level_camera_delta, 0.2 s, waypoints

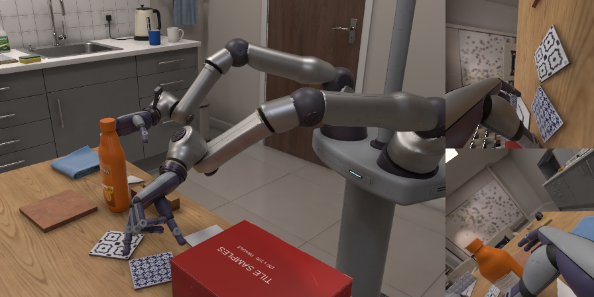R -288 437 1128, 10 26 -96, -99 1 -10, 99, tips 17 -6 137, 28 109 138, 6 109 138, -17 109 133. L -147 524 746, 25 67 -70, 91 8 40, 68, tips 25 7 137, 28 -115 137, 6 -40 107, -11 -32 92. Camera 589, 0 38 92, 100 1 0

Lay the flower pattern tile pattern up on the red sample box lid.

R500500500500500500501t500500500i500500500m500500500r500500500 L500501500500500500499t491502499i499505501m500504492r500502496
